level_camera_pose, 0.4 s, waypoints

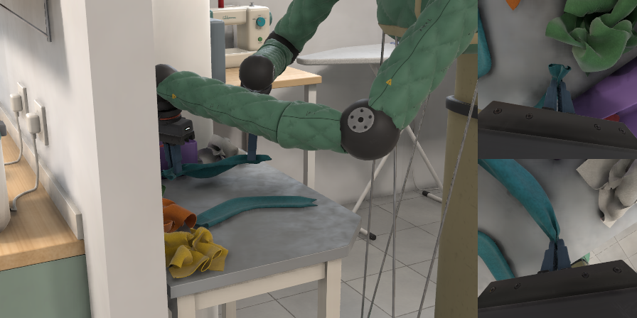R 24 500 1649, -7 100 0, 2 0 100, 4. L -160 499 1557, 8 99 11, -81 0 59, 5. Base. Camera 560, 0 30 96, 100 2 0
R506625662493600500502500600004 L460625639508599511419500559005 B500500500

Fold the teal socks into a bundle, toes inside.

R511621653493600500502500600000 L464621630509599511419500559004
